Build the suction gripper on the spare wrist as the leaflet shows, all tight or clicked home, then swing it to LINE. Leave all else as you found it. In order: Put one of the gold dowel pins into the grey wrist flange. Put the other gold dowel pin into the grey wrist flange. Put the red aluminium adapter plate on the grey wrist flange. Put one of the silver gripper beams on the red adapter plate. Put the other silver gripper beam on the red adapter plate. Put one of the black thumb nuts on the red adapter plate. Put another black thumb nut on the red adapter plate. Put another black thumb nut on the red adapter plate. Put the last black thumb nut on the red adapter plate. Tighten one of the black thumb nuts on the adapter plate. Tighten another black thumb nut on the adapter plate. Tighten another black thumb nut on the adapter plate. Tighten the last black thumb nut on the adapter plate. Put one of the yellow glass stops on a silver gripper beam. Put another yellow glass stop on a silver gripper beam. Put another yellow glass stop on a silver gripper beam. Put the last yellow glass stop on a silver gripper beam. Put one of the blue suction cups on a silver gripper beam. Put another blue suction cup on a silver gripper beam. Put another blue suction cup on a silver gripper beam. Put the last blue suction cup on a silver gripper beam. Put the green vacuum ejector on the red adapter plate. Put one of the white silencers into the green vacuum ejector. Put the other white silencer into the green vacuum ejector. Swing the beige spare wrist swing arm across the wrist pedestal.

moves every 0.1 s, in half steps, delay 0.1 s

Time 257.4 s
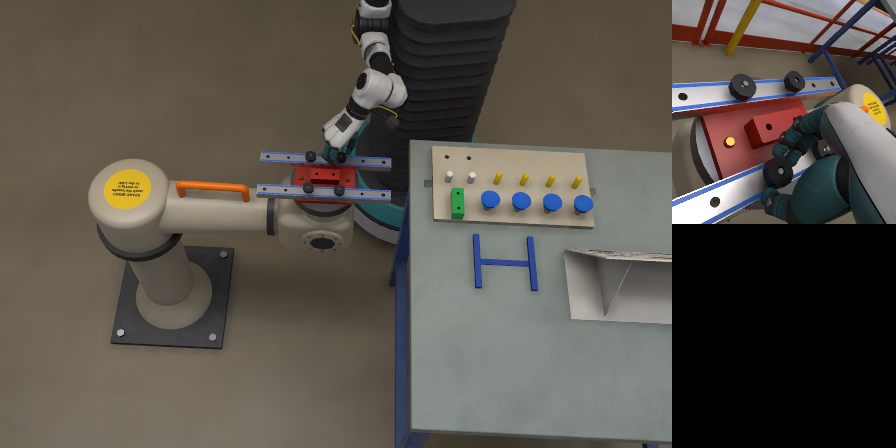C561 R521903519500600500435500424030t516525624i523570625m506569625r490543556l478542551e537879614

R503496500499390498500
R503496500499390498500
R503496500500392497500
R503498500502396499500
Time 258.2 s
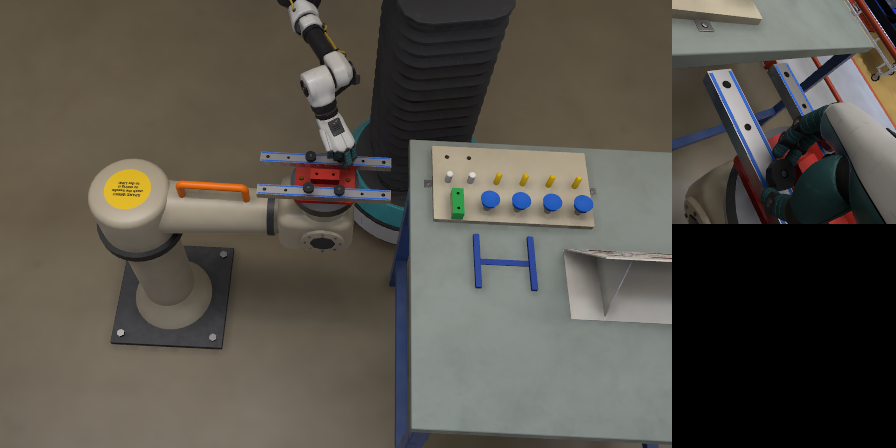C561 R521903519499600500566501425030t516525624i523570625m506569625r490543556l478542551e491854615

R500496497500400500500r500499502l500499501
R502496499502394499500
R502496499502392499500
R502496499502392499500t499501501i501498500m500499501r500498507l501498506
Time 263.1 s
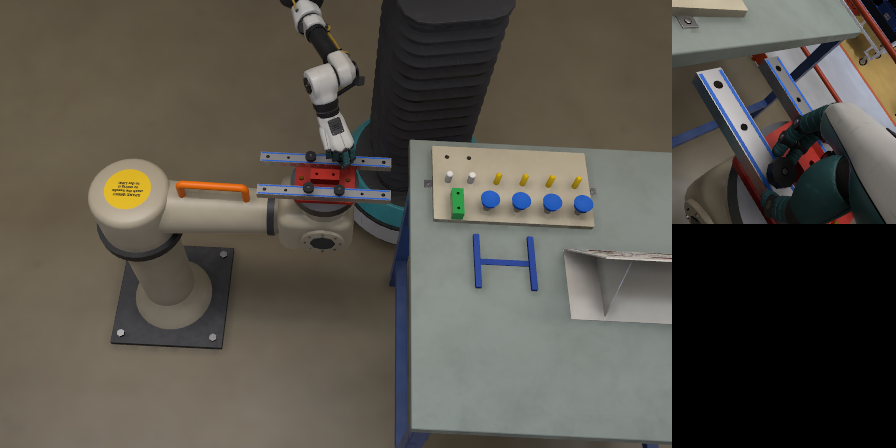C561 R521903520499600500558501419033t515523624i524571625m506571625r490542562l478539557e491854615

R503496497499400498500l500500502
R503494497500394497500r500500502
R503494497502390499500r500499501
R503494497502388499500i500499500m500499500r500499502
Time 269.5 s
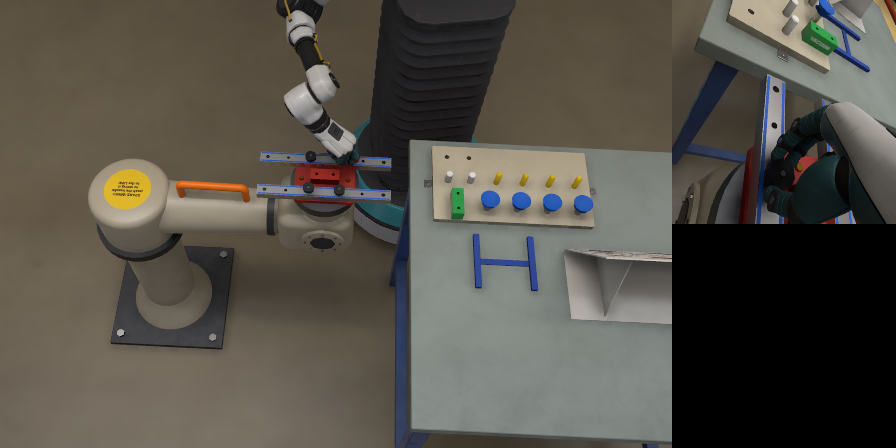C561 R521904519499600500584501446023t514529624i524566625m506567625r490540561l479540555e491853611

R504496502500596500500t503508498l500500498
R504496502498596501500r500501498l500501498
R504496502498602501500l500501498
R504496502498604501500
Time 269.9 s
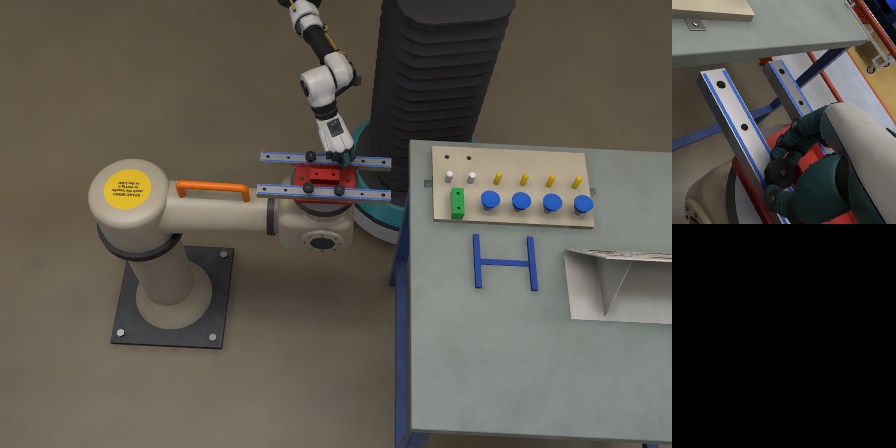C561 R521904519500600500534500406023t515529624i524566625m506568625r490540558l479540552e499862621

R503496500500610500500r499501499l500501499
R503496500500612500500
R503498500501614502500
R504498502501614502500t502507498r500502499
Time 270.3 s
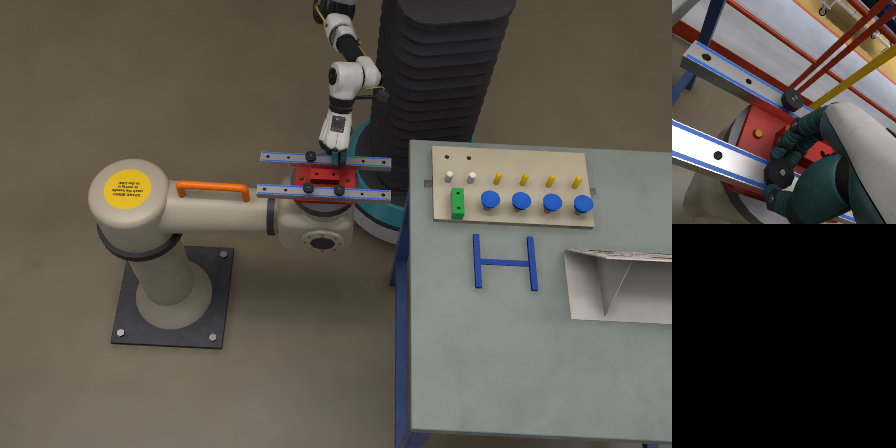C561 R522903519501600499462500408023t516529624i524566625m506568625r490541557l478541551e528877618

R504496502503614503500
R503496503503614503500
R503496500501612502500i498494498
R503496500501614502500t502508498m500494498
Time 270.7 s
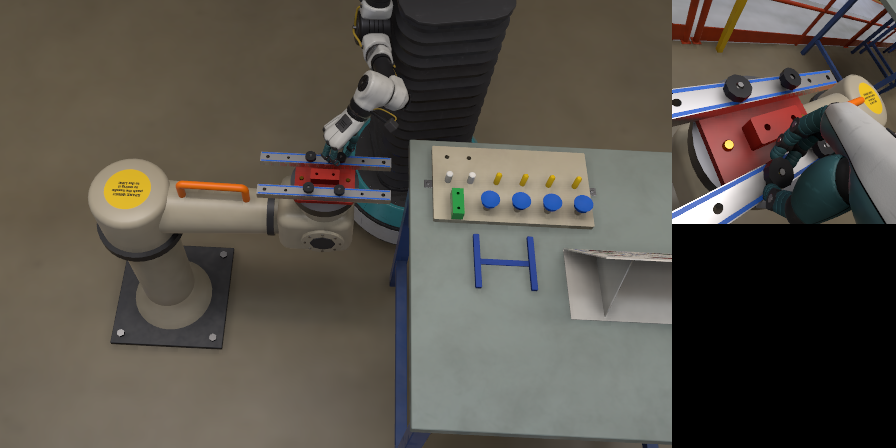C561 R522904519501600499408500460023t517529624i524566625m506567625r490543556l478542551e548879604

R503496503501586502500t501509498
R503496503501546502500t501511497i499493498
Rt501512497m500494498
hold
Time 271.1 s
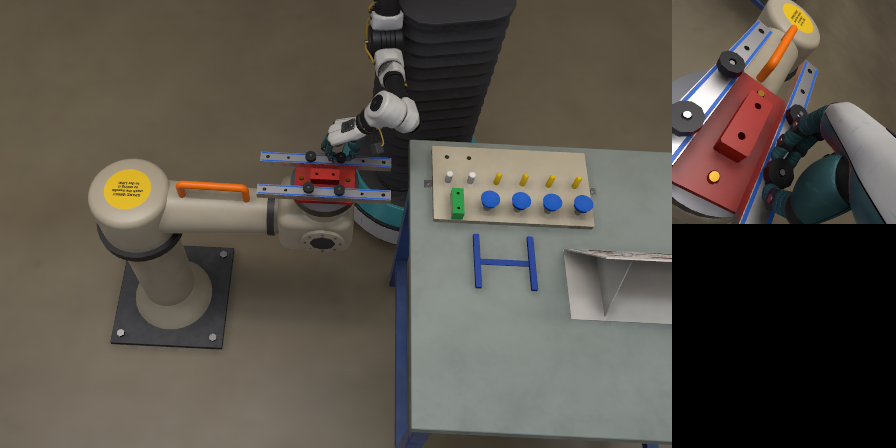C561 R522904519500600499400500508022t517529624i524566625m506567624r490543556l478542551e551876595

hold
R503496503500496500500t501508498i499495499m500496499
R503496503500486500500t500502500i500499500m500499500
R503496503500452500500t500499500i500501500m500501500
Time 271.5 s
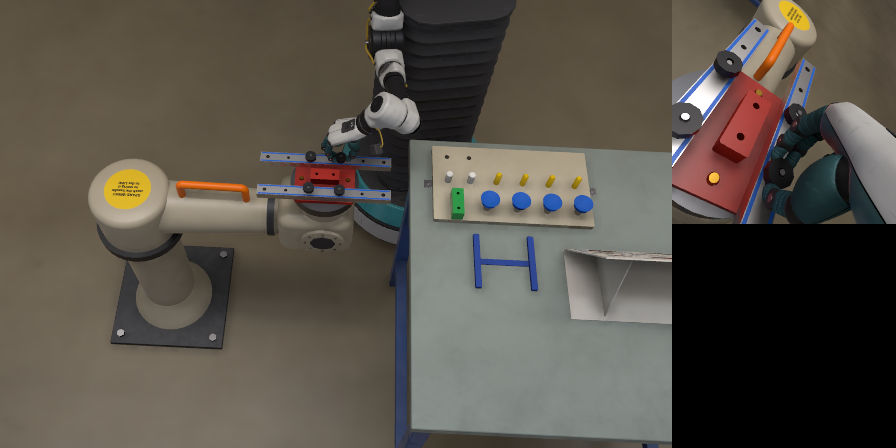C561 R522904519500600499400500506023t517529624i524566625m506567625r490543556l478542551e551877595

R503496503500416500500t499497500i500503500m500503500
R501496504500394500500
R501496504498390501500
R500496503498390501500t500499500
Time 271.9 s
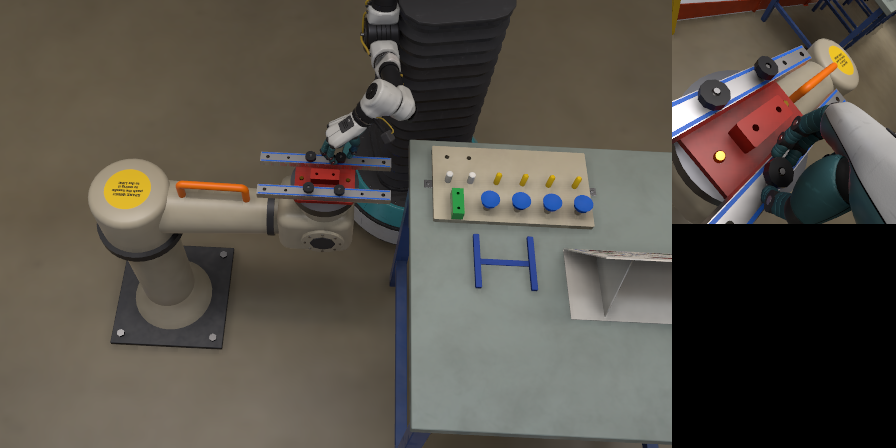C561 R522904519500600500412500452029t517526624i524570625m506570625r490543556l478542551e543880610

R501496502498390501500m500499500
R502496499500388500500
R503496500500390500500
R503496500499390498500
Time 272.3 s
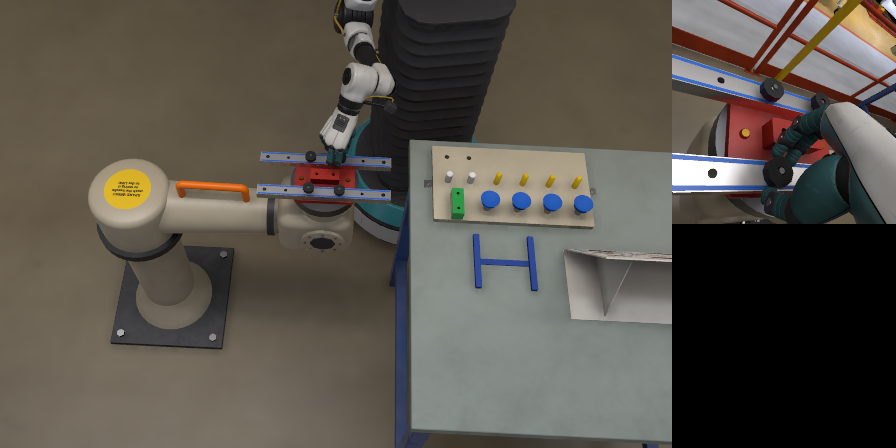C561 R521904519499600500469500405029t517525624i524570625m506569625r490543556l478542551e519874620

R503498500500394497500
R503496500500398497500
R502496499500402497500
R502496499500404497500
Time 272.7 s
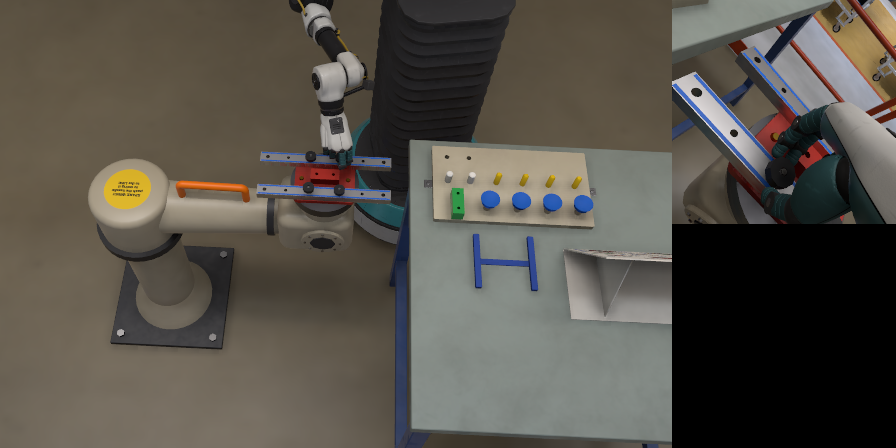C561 R521904519499600500540500408029t517525624i524570625m506570625r490543556l478542551e494858618

R500496497500404500500
R500496497500404500500m500500499
R500494497502398499500
R502494499502392499500r500500501l500500501
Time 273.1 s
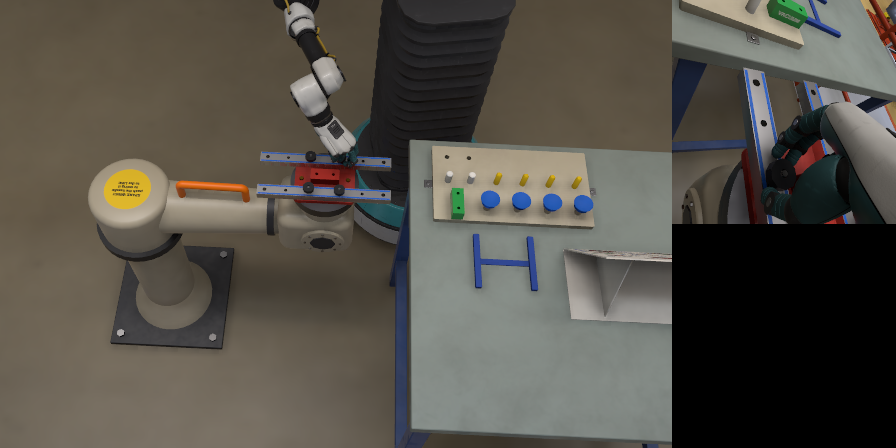C561 R521904519499600499587501452029t517525624i524570625m506569624r490543556l478542551e494855606

R502494499502388499500t499498500i500501500m500501501r500497503
R503496500502400499500t498502500i500496500m500498501r500497510l501497508
R504494499502432499500m500497501r500498509
R504496502503468500500t499500500i499500500m500500501
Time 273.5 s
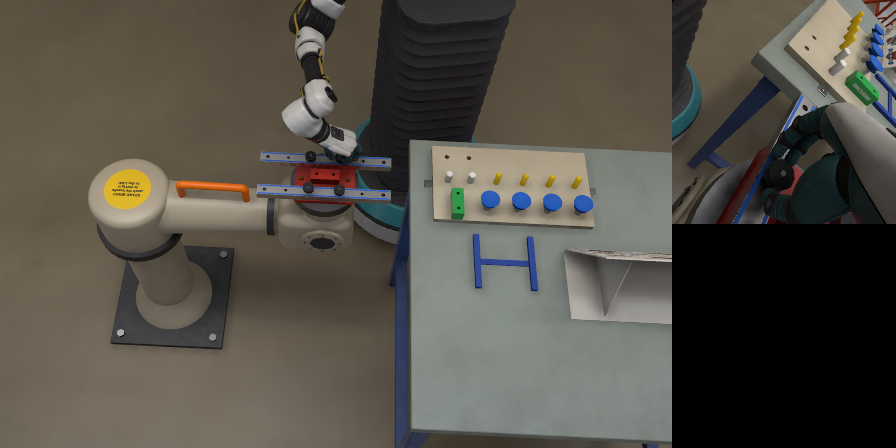C561 R521904519500600499598500519028t516525624i524568625m506569625r490540562l479539556e506859589

R503496503501496502500t500509498i499498499m500497499r500501500l500500501
R501496504501524502500t501518495i499494498m500494497r500500497l501501498
R500496503501562502500t502523493i499490497m499491496r500500497
R501496504500594500500t503523493i499491498m499492497r500500497l501501497
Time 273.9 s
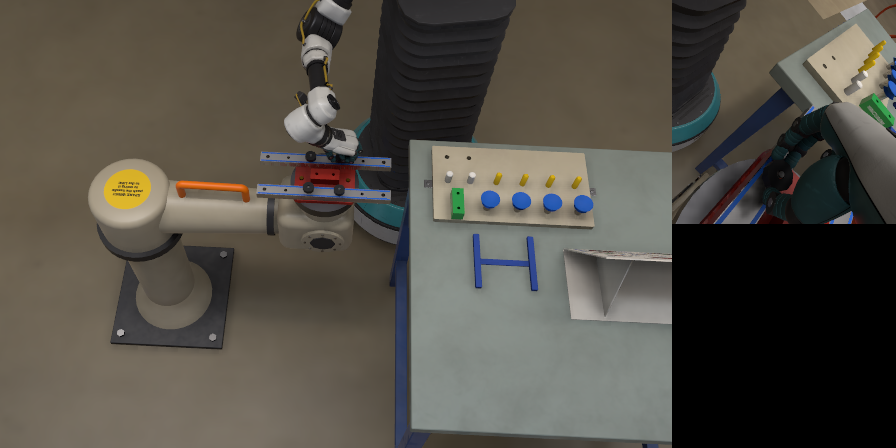C561 R521904519500600499599500516023t514527623i523566624m506566624r490540564l479539558e503858592

R502496506500606500500t504522493i499489497m499491497r500500497
R504496505499608498500t504520494i499490497l500500498
R505496503499602498500t504518494m500492497r500500497l500500498
R505496503499598498500t504516496i499492498m500493498l500500498
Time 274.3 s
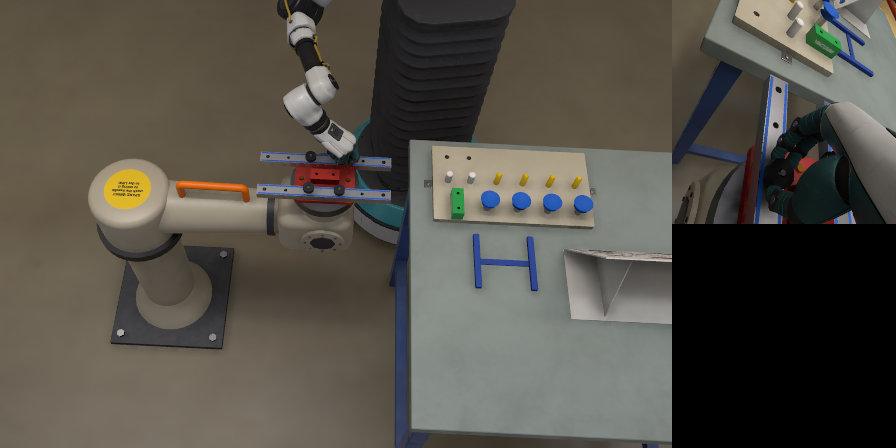C561 R521904519499600500586501449022t513529623i524566625m505566624r490540561l479540555e491854610

R504496502499596498500t504514496i499493498m500494498r500501497l500501498
R505496503499598498500t504512497i499494499m500495499l500501498
R505498503500600500500t504511498m500496499r500501498l500501498
R504498502500604500500t504509498i499494499
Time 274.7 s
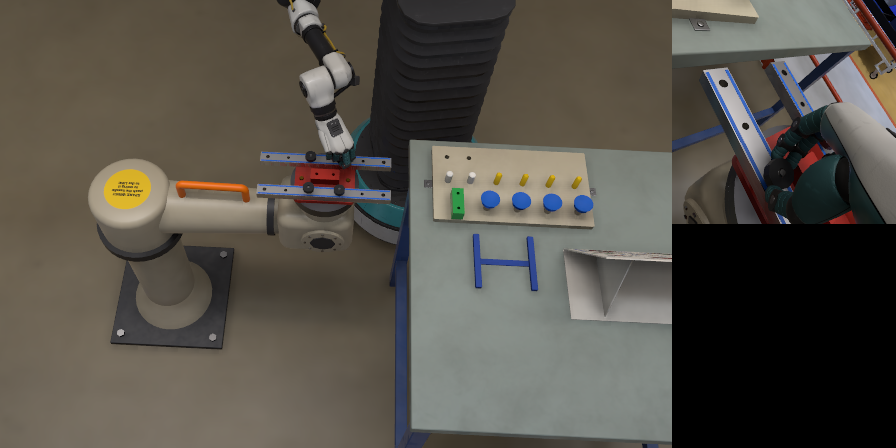C561 R521904519500600500537500407023t514529624i523566625m506567625r490541558l479541552e498861620

R504498502498608501500t504508498r500501499l500501499
R504498502500610503500t503506499i499496499m500496499
R504498502501612502500t502505499i499495499m500497499r499501499
R503498500501616502500r499501499
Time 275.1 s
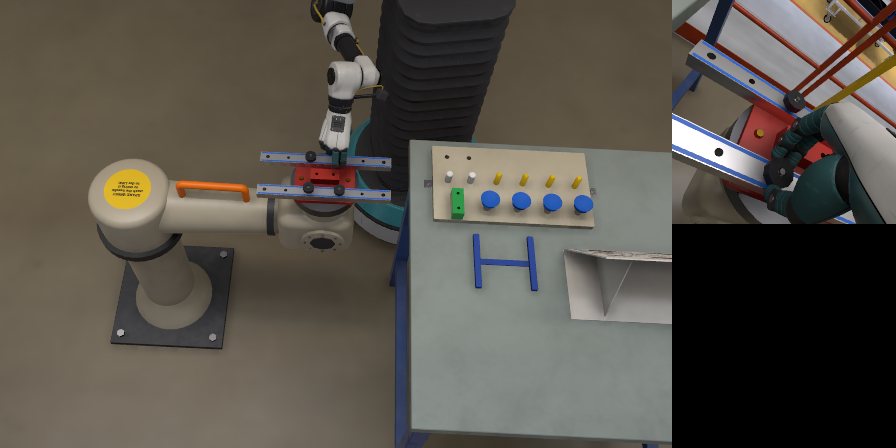C561 R521904519500600499466500406023t515529624i523567625m506567625r490542557l478542551e527877619

R503498500501616502500
R504498502501614502500
R503498500501612502500t501505499
R503498500501614502500
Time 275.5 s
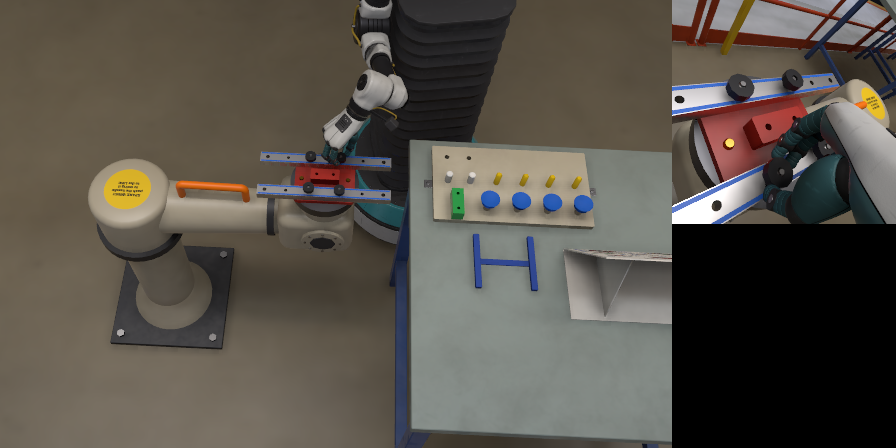C561 R522904519501600500410500457024t515528624i523567626m506567625r490542556l478542551e548879605

R503498500501594502500
R504496502501554502500
hold
Rt501505499
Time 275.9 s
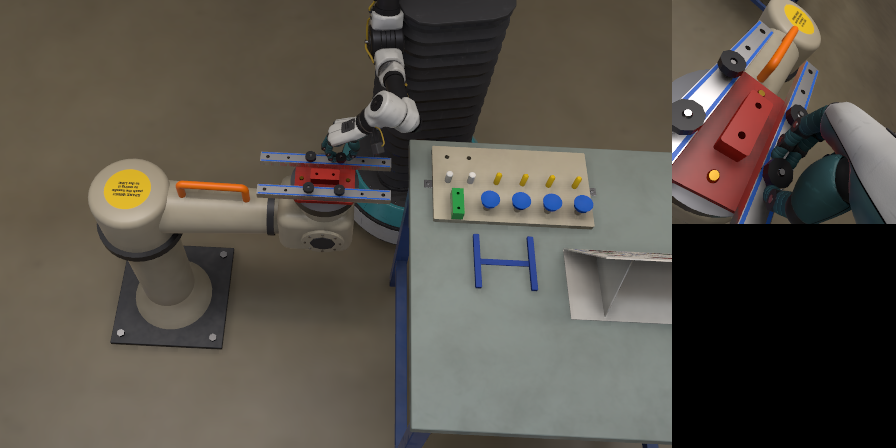C561 R522904519500600500400500508024t515528624i523567625m506566625r490542556l478542551e552876594

Rm501498500
Rt501504499i500496499
R503498503500496500500t500501500i500498500m500499500
R503498503500488500500t500499500i500501500m499501500
